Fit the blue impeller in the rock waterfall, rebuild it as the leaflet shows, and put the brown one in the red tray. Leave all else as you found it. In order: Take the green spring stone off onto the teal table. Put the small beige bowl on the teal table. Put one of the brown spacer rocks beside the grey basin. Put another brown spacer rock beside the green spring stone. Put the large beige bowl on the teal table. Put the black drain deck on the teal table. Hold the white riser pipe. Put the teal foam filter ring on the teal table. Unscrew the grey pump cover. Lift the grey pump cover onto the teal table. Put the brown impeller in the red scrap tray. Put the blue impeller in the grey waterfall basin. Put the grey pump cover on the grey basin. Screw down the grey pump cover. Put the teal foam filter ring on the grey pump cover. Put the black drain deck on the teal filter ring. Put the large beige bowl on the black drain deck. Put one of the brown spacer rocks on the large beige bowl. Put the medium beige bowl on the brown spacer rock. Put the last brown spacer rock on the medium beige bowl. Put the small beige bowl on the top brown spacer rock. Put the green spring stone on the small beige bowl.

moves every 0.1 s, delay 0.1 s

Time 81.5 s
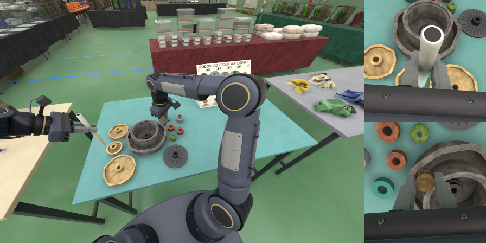C547 R479618360500600500450500414025e535541311 L410597332562564545559500419015e410538238 E479547

R556500505500518500500
R555499505500518499500
R556499506500518499500
R554499505500518500500
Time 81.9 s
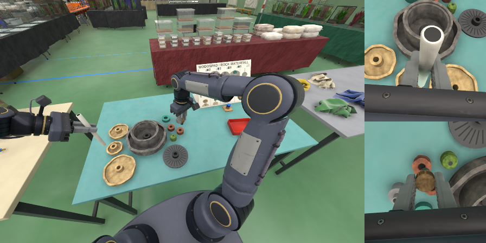C547 R505618363500600500426500433025e550538303 L410597332562564545559500419015e410538238 E479547

R554499505500518500500
R554500505500518499500
R556500505500518499500
R554499505500518500500
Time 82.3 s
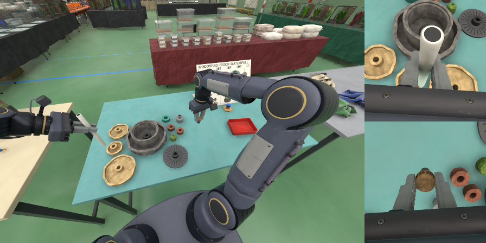C547 R525618365500600500412500452025e556537298 L410597332562564545559500419015e409538238 E479547

R555499505500518500500
R555499505500518500500
R554499505500518500500
R555499506500519499500
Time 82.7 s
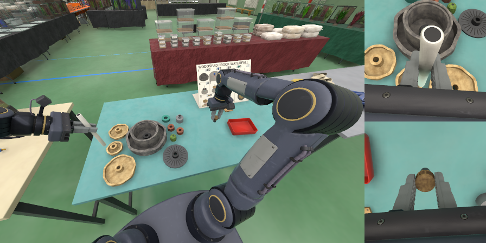C547 R548618368499600500403499477025e560537294 L410597332562564545559500419015e409538238 E479547

R555500505500519499500
R554501505500518500500
R555505505500518500500
R554511505500519499500
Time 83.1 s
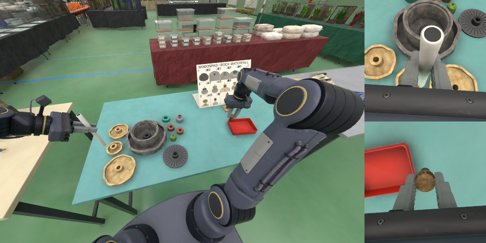C547 R574619371499600499400499507025e562538297 L410597332562564545559500419015e409538238 E479547

R549521505501520499500
R543528504501519499500
R533528503500515500500
R525523501500511500500
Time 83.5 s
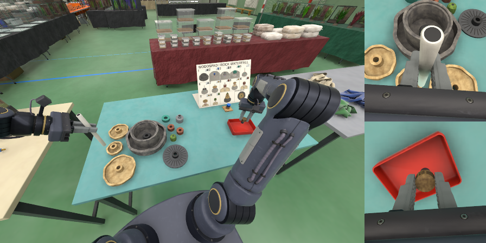C547 R592630373500600499406500533025e564543306 L410596332562564545559500419015e409538238 E479547

R513512500501506499500
hold
R500499499
hold
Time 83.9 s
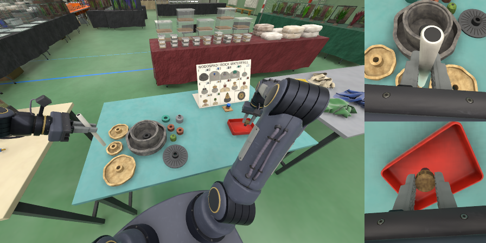C547 R595633373500600500407500538025e564544308 L410596332562564545559500419015e409538238 E479547

R499500501
R497502508
R495505514
R496514510
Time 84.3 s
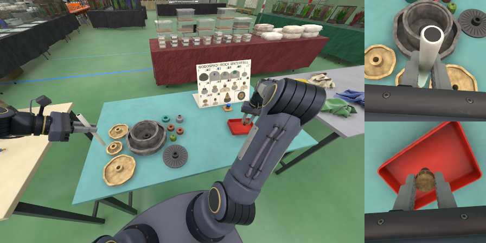C547 R594634376500600500407500538025e564544309 L410596332562564545559500419015e409538238 E479547

R499521503
R500523499500500501500
R500518499500500501520
R500510499
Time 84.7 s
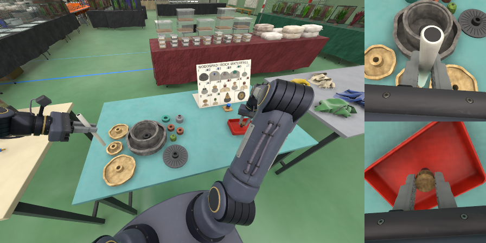C547 R594643377500600500407500538025e564548314 L410596332562564545559500419015e409538238 E479547

hold
hold
hold
hold
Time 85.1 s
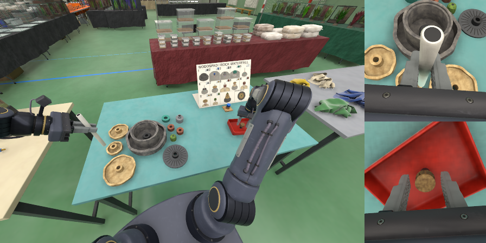C547 R594644377499600500407500538045e565548315 L410597332562564545559500419015e409538238 E479547

R500496499
R500482499
R500465500502498499500
R499454506504494499500
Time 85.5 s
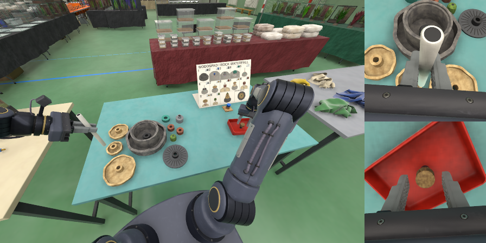C547 R594637377500600501407500537045e564546312 L410597332562564545559500419015e409538238 E479547

R497456514506490499500
R494470531507488499500
R491486546508488499500
R489497554507488499500
